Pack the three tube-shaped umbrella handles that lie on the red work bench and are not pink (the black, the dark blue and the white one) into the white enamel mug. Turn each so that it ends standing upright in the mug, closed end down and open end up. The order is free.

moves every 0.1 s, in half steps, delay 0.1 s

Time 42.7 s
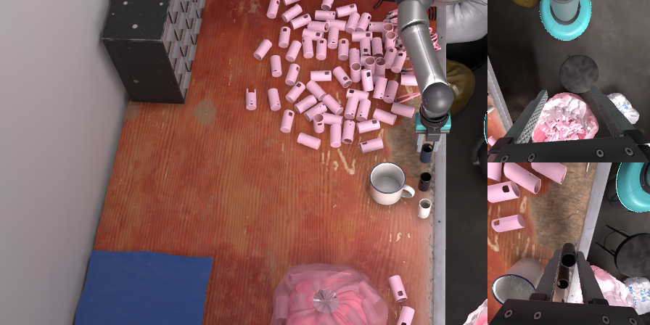C560 R560907480500600500600500495029e552839547 L658871469500600501599500488080e724819470

R486426485500484500500
R471450469500468500500
R457476455501452498500e507508453
R445494444503440500500
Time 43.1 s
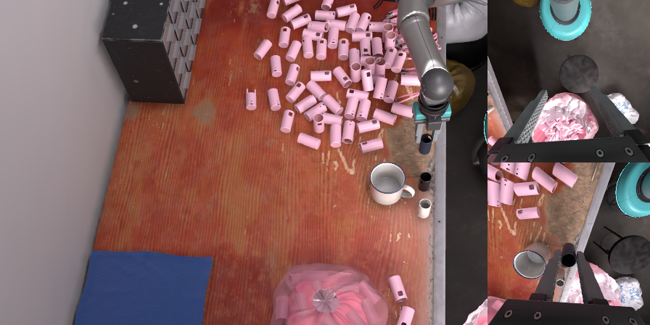C560 R556892476500600499600500509029e552838544 L658871469500600501599500488080e724819470

R439500439500434503500
R439504439499434502500
R442502442499438502500
R456502456500454503500
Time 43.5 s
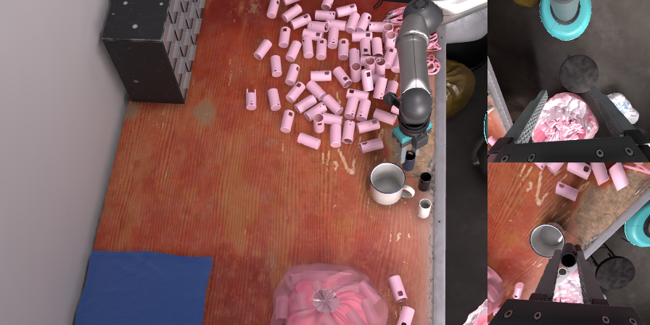C560 R544891463501600500584499554029e556840529 L658871469500600501599500488080e724819471

R471502472500470503500
R485502487
R495502496499496502500
R498500499
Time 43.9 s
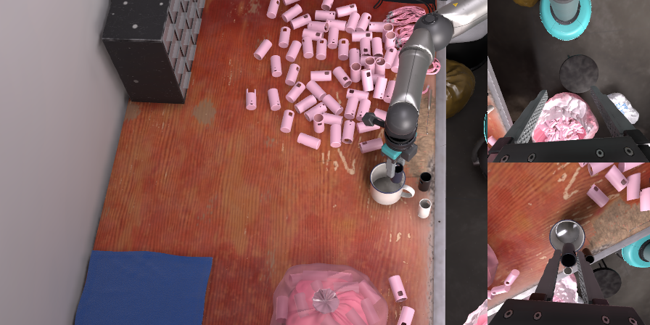C560 R537891457501600501568499573029e560840519 L658871469500600501599500488080e724819471

R500500500499500502500
hold
hold
R498508499
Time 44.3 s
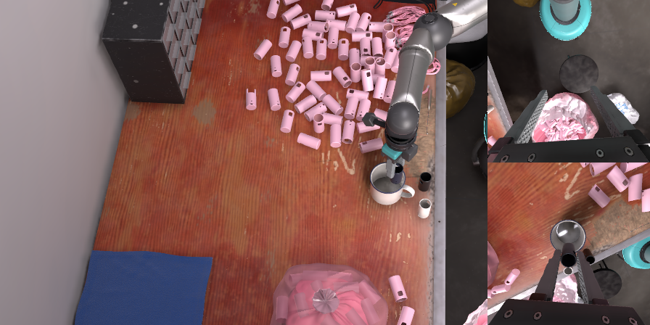C560 R537891456500600500568500573029e560840520 L658871469500600501599500488080e724819470

R497518497
R496532499
R497544500
R498550499
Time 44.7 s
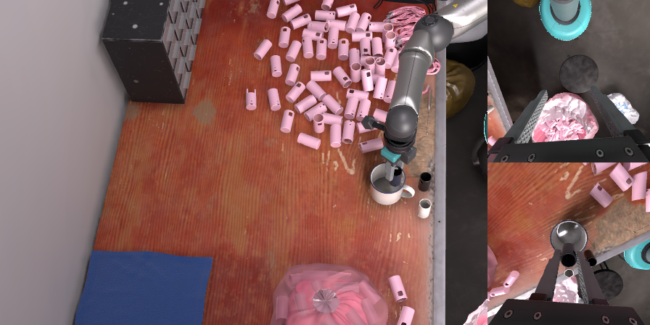C560 R536895456500600500568500573029e560842519 L658871469500600501599500488080e724819470

R500554500
R500552500
R500546500
R500536500
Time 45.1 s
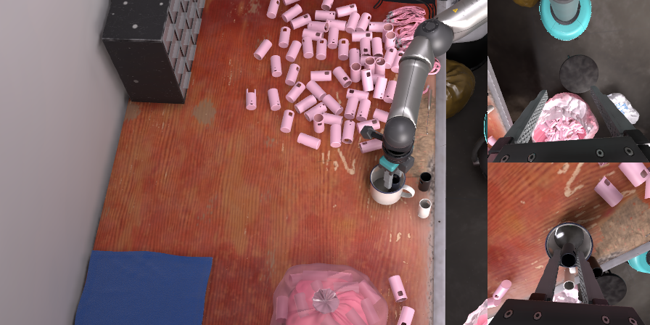C560 R536907456500600500568500573029e561846519 L658871469500600501599500488080e724819470

R500526500
R500518500
R500512500
hold
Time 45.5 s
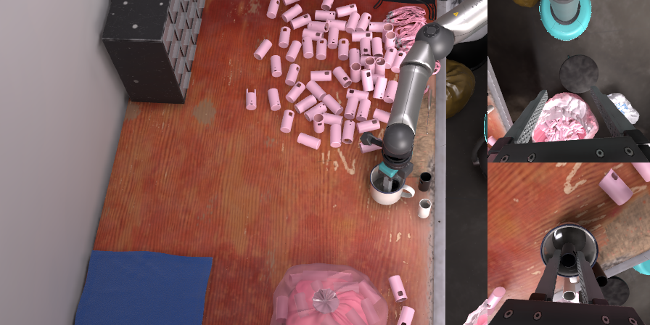C560 R536913456500600500568500573029e562849519 L658871469500600501599500488080e724819470

hold
R500502500500500500504
hold
hold
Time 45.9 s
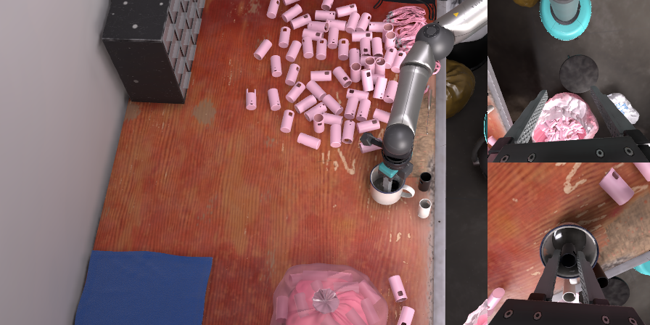C560 R536914456500600500568500573033e562849519 L658871469500600501599500488080e724819470

hold
R500496500
R500488500
R500472500
R500456500
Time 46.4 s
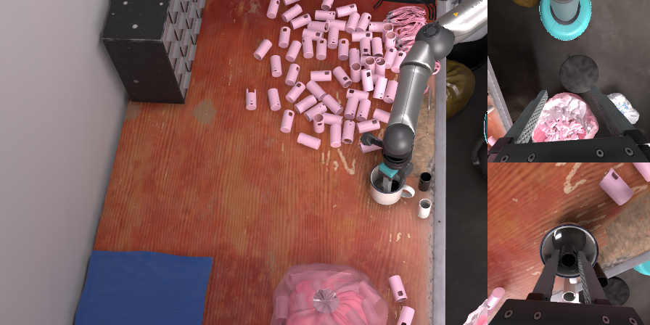C560 R536913456500600500568500573033e562848519 L658871469500600501599500488080e724819470

R505454494500506500500
R517462486500514500500
R535478472500526500511
R551498460500540500500e516496466
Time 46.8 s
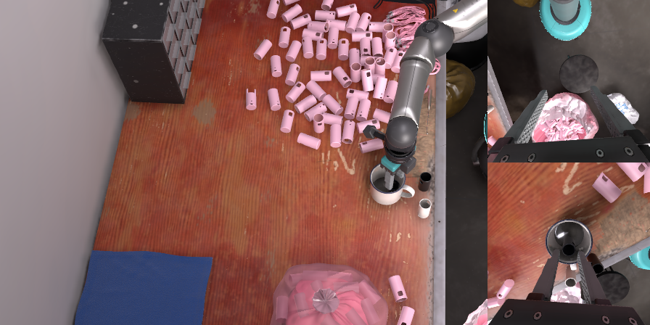C560 R538904455500600500572500569033e561845518 L658871469500600501599500488080e724819470

R560514452500546500500
R563518449500548500500
R554516457500542500500
R535510472500528500500
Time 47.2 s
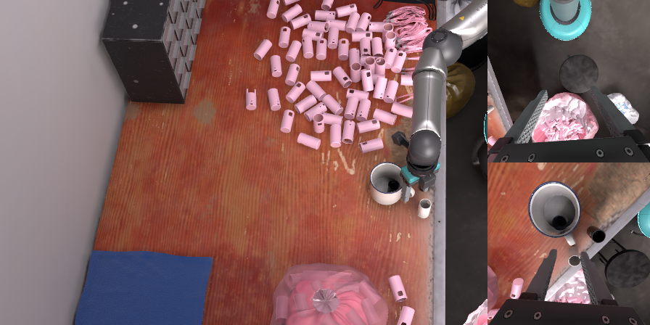C560 R551905445500600500591500542044e566846510 L658871469500600501599500488080e724819470

R517506486498516499500
R507502495
hold
R500500500
